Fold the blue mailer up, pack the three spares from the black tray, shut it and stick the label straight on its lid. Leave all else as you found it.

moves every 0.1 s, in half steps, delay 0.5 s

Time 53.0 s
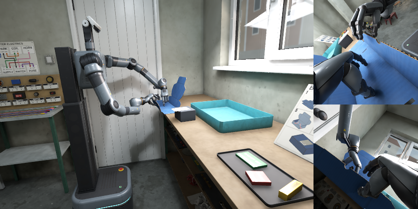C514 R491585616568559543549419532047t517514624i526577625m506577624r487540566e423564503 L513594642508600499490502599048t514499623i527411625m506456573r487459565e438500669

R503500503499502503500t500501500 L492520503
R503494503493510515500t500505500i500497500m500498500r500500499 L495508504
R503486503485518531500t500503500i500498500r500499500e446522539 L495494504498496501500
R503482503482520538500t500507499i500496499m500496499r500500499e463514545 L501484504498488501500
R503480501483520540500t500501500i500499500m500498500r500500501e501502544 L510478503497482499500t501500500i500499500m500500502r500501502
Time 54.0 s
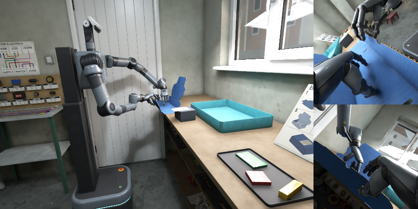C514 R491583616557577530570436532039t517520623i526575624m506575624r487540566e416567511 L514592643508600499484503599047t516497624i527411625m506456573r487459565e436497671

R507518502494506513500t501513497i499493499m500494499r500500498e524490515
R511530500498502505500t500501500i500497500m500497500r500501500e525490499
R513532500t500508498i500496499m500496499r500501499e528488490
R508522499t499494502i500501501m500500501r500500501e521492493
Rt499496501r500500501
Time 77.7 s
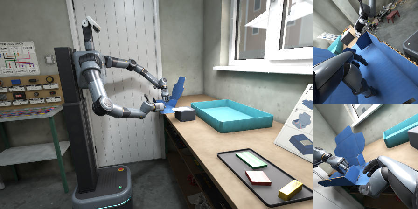C514 R496591591488538592599499513039t516519623i526575624m506575624r487540565e421556479 L515594647508600499486502599049t517499624i528410625m506456575r487460567e438503668

Li500502499
hold
hold
hold
Li500503501
R503506503e491504499
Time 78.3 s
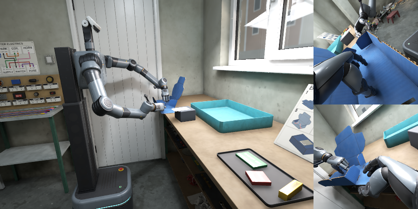C514 R496591591488537592599500513041t516518624i526576624m506576625r487540566e421556479 L515594647508600499486502599049t517498624i528409625m506456575r487460567e438503668

Re485506501
Re484506502 Lt499490500
R506502504e479510506
Re472514510
R503510503e469514509 Lt498490500
R503504503499498503500e462518513
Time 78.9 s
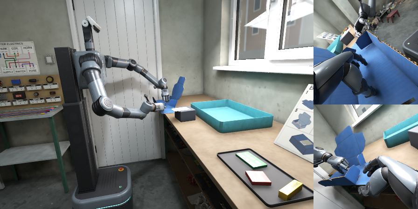C514 R495591591488538592599500513041t516518624i526576624m506576625r487540566e421557479 L515594647508600500486501599049t517498624i528409625m506456575r487460567e438503668

R497504497504508501500e427528526
R486502484518530498500e363540551
R477502470530548496500e321536581
R475502465532554495500e321514598
R473514465533556497500e341496608 Li500504501
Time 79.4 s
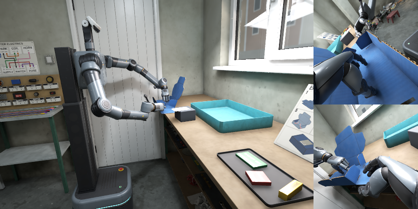C514 R495591591488538592599500513041t516518624i526576624m506576625r487540566e416560483 L515594647508600499486502599049t517498623i528409625m506456575r487460567e438503668

R466534470533558499500e356486613 Lt499489501
R455558482530556500500e382482604
R456582497522546501500e430486578
R476592509509526501500
R503588514
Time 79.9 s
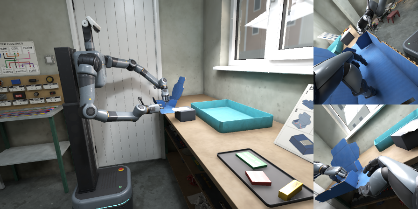C514 R493588585516520597599495485041t516518624i526576624m506576625r487540566e386566499 L515594647508600499486502599049t517498623i528409625m506456575r487460567e438503668

R526570512501500502500
R539542514
R546518515
R553506517
R545486514
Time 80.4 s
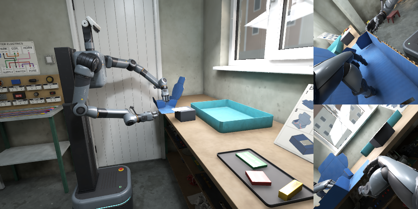C514 R486603582546503589589499454041t516518624i526576624m506576625r487540566e376566512 L515594647508600499486502599048t516498623i528409625m506456575r487460567e438503668

R527452510494500502500e484496514
R512426509490498501500e458492513 Li499504500
R510416511485492501500e457492517
R514420514476482498500
R518428515469472496500m500505501 Li500504500
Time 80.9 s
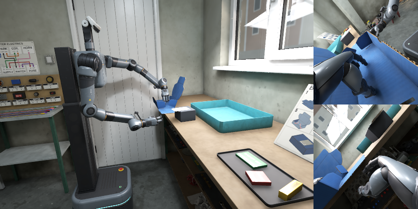C514 R496610585545503589589499455041t516518624i526576624m506576625r487540566e388568515 L515594647508600499486502599049t517498623i528409625m506456575r487460567e438503668

R515442514462466495500t500499500i500502500e529508462
R515454512459464487500m500501500e555512434
R517462513459462481500t500498500i500503501m500501500 Lt500489501
R521470516460462476500i500503501
R522476515463464473500t501498500i500504501m500502500
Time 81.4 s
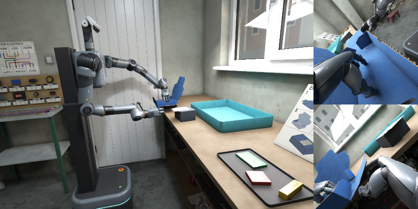C514 R498591587537516591593494464041t516518624i526575624m506575625r487540566e380566519 L515594647508600499486502599049t517498623i528409625m506456575r487460567e438503668

R521480516462464471500i500503500m500501500
R521480518463464469500t500498500i500504500m500502500
R522482520470462468500t500498500i500503499
R524486519475458466500t500497500i500504499m500502500
R525488521482456466500t500498500
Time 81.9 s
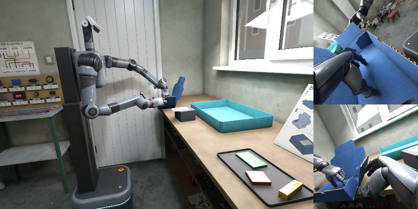C514 R501581590512547587596472502045t516517624i526578625m506577625r487540566e400567498 L515594647508600500486502599049t517498624i528409625m506456575r487460567e438503668

R526492518487458469500t500498500i500504500m500502500
R524494515491466476500
R522496513493474481500
R522498513493476481500t500498500i500502500m500501500e603356520
R526494514491470476500e593360545
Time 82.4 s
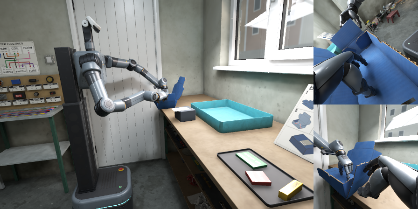C514 R505576594501569573575451545050t517514624i527581624m506580625r487540566e433551479 L515594647508600500486502599049t517498624i528409625m506456575r487460567e438503668

R529492517488462472500m500501500e578382570
R521496529492458473500t500499500i500503500m500502500
R513502536500462477500
R509506542505464479500t500498500i500503500m500502500
R507506542505466479500
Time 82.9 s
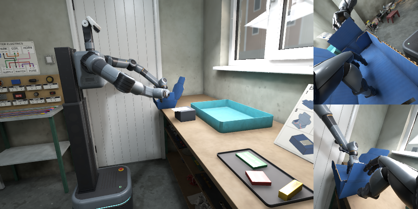C514 R509574598498574567546441567054t517512624i527583624m506582625r487540566e463515480 L515594647508600500486502599049t517498624i528409625m506456575r487460567e438503668

R507508542505472483500t500499500
R504512541502480489500 Li500504501
R503518539500488494500
R501522538497496497500 Lt499489500
R502528535494500500500
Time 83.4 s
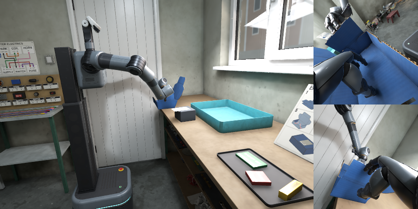C514 R512573605494576564505436577058t517510624i527585624m506584625r487540566e473504499 L515594647508600500486502599049t517498624i528409625m506456575r487460567e438503668

R503532531492502501500t500501500i500500501m500499500
R505528513496502499500t500502500i500498500m500499500
R508522493502500499500t501511499i499493500m500495499r500500499
R510518480t501522497i499488499m500489498r500500497
R511516477498500501500t503535492i499482498m500481496
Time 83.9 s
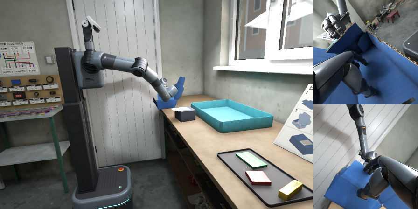C514 R511576615491577563489436576059t517510624i527586624m506584624r487540566e474508511 L515594647508600499486502599049t517498624i528409625m506456575r487460567e438503668

R510512486t499495501i500501500m500499501r500500499
R507510495m500506502r500500503
Ri501510501r500500503
Rm500508502
Ri500501500m500506502
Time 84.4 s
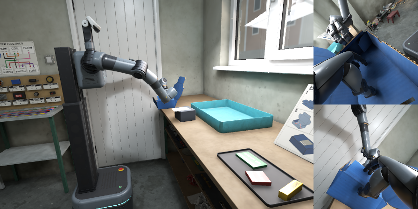C514 R512580614492577563488437577029t518530621i526574624m506575623r487540564e473511511 L515594647508600499486502599049t517498623i528409625m506456575r487460567e438503668

Ri500499500m500506502 Li500504500
Ri500498500 Lt500489501
hold
hold
hold
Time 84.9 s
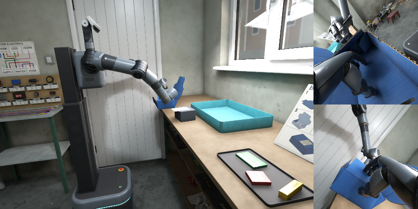C514 R512581613492578562488437577049t516515624i527582625m506578624r487540567e473511511 L515594647508600499486502599049t517498623i528409625m506456575r487460567e438503668

L499476504
L501422508496498501500t500492501
Rm500499500 L509380514493488498500t500494500i499509500m500500499r500500499
Rm500496500 L503374514489478498500t500503500i500502500m500499500r500499500
L507380519482462496500t500501499i500502500m500500499r500500499
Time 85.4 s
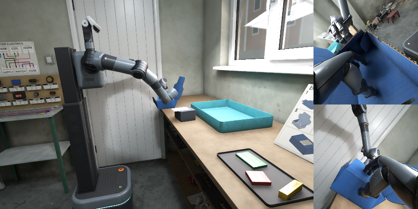C514 R512581613492578562488437577050t516514624i527580625m506582625r487540567e473511511 L515594647508600500486501599046t516496624i527410625m506456575r487460567e438503668

Rm500495499 L514392527476446494500t501493499i500507499m500500498r500500498
Rm500495499 L522400532474436492500t500500499i500501500m500500501r500501500
Rm500495499 L529404532474432492500t500492500i499511499m500500499r500500499
L542410523478430491500t499502500i500499500m500500502r500500501
Rm500496500 L562418514483428489500t500499500i500501500m500500501
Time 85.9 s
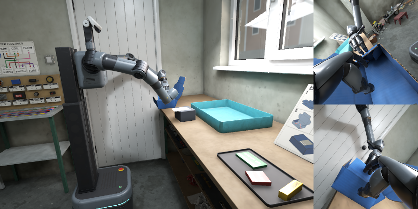C514 R513581613492578562489437577051t516514624i527580625m506584625r487540567e473511511 L516567650510599493470510595037t517490624i527416625m506456575r487460567e429486678

L585428506490426489500m500500501
L602436500496426489500
L611442494499426490500t500496500i499505500m500500499
L605444496500428489500t500499500i500501500m500500499
L565464498502454493500m500500501
